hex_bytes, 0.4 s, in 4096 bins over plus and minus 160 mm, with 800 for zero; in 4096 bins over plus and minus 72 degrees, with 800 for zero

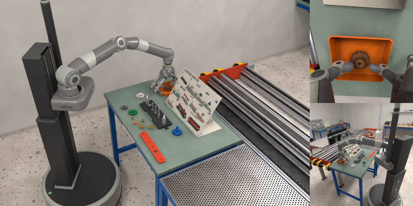R 94 1318 1966, 0 100 0, -89 0 -46, 37, tips 0 -31 158, 30 123 158, 0 29 160, -30 123 159. Base. Camera 1352, 0 60 80, 100 0 0

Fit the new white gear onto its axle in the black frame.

7CEB016E17FE80C7C4C338008008008008008008008008008008167ED800800800
